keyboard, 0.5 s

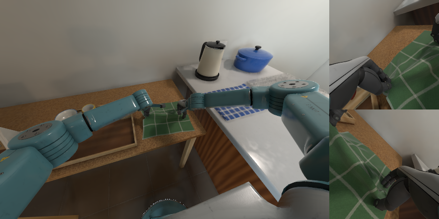R 109 534 461, 0 100 0, -26 0 97, 46, tips 15 16 124, 22 77 125, 4 77 125. L -102 485 423, 0 100 0, 26 0 -96, 0, tips 16 -35 124, 22 -46 124, 5 -44 124. Base. Head -18 47. Camera 550, 0 73 68, 100 0 0

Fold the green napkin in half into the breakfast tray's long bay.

R> x13 thumb 0 8 0 index 0 -7 0 middle 0 -9 0
